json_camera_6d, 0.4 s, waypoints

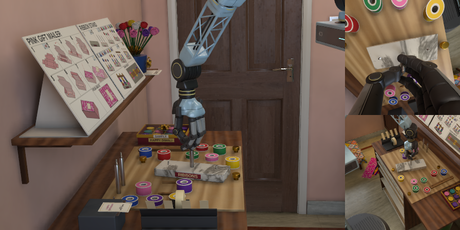R 59 106 1753, 4 97 24, 82 11 -56, 0, tips 0 -3 172, 30 -4 174, 0 13 180, -30 -4 173. Camera 680, -4 -97 -25
{"arm": {"position": [0.059, 0.106, 1.753], "rotation": [0.573, -0.221, 0.790, 0.819, 0.109, -0.563], "gripper": 0.000, "thumb": [0.000, -0.003, 0.172], "index": [0.030, -0.004, 0.174], "middle": [0.000, 0.013, 0.180], "ring": [-0.030, -0.004, 0.173]}}

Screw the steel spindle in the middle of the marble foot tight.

{"arm": {"position": [0.060, 0.105, 1.754], "rotation": [0.572, -0.228, 0.788, 0.819, 0.109, -0.563], "gripper": 0.010, "thumb": [0.000, -0.023, 0.175], "index": [0.030, 0.023, 0.179], "middle": [0.000, 0.025, 0.180], "ring": [-0.030, 0.023, 0.179]}}
